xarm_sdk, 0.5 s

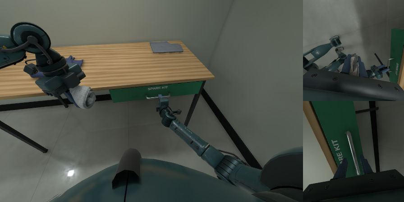R 626 -148 712, 97 0 -26, -26 0 -97, 38. L 427 194 945, -7 -12 -99, 87 -50 0, 15. Base. Head -9 46. Camera 109 -12 1240, 69 -11 -72, -15 -99 0
right.set_servo_cartesian([625.9, -147.9, 711.7, -105.2, 0.1, -90.3])
right.set_gripper_position(291)
left.set_servo_cartesian([427.0, 194.1, 944.7, 179.9, 7.9, 60.2])
left.set_gripper_position(117)
base.move(0.0, 0.0, 0.0)
head.move(-8.7, 45.8)

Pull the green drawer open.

right.set_servo_cartesian([660.3, -145.8, 699.7, -104.4, 0.4, -90.3])
left.set_servo_cartesian([426.9, 194.0, 944.8, 179.8, 7.9, 60.2])
left.set_gripper_position(65)
base.move(-0.1, -0.2, 0.0)
head.move(-8.6, 45.6)
